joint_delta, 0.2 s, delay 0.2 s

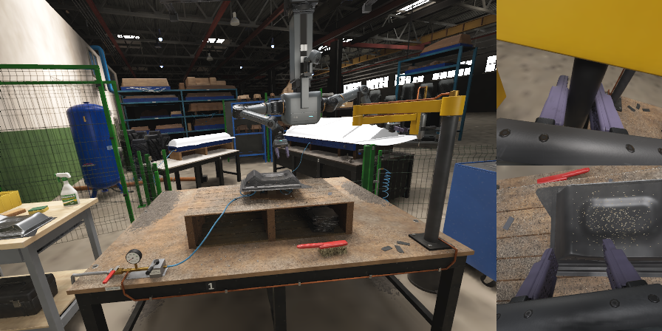R joints 89 68 -113 134 -46 -46 -47, 442 -257 1212, 60 6 -80, 10 -99 1, 60. L joints 39 117 -110 104 56 3 -82, 307 710 1319, 95 20 -24, 20 -98 0, 30. Torso joints 708. Base. Camera 1866 -543 1507, -97 2 -24, 4 100 -6

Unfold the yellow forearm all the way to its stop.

R500500500500500501500500 L500499500499500502500470 B577435624
